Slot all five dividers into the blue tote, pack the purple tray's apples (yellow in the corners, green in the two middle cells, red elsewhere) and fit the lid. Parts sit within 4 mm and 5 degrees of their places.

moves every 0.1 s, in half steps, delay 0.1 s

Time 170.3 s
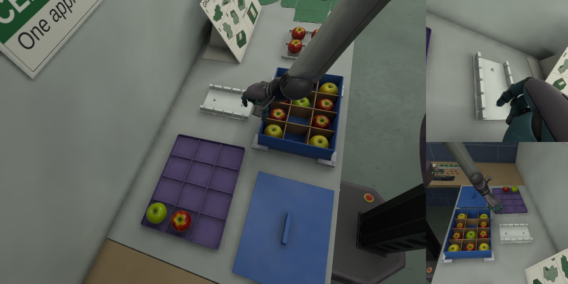C560 R508663363499600502433498575046t515505625i515589626m506543574r490540566l479539559e570534355

R414500385500482500500
R414500385500482500500
R411498385499482501500
R412498384499482501500
R412500387499484501500
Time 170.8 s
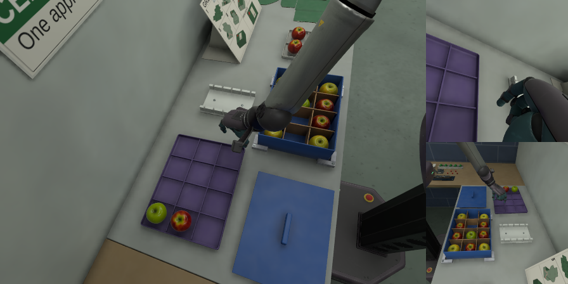C560 R490663339499600501424498566046t515505625i515589626m506543574r490540566l479539559e558538345

R414500385500484500500
R414500385500484500500
R414498385500482500500
R414498385500482500500
R412498387499482501500e454550444
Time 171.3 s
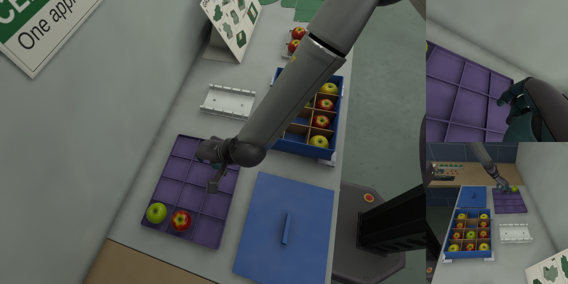C560 R473663318499600501418499557046t515505625i515589626m506543574r490540566l479539559e549544335

R412498387500482503500e455556445
R414500388500482503500
R415508389500482500500
R419524394500482500500
R434540413500482500500
